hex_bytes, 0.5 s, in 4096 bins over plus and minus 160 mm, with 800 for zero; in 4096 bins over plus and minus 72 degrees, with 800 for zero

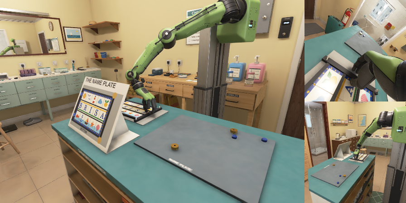R -30 337 840, -1 100 -4, 76 -2 -65, 24, tips 15 28 123, 24 67 125, 6 67 126, -10 42 61. Base. Camera 367, -1 32 95, 100 3 0

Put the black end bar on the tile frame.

7F280070F7D283F7DDAE47FC80980780080080080D8008008017F2825800800800
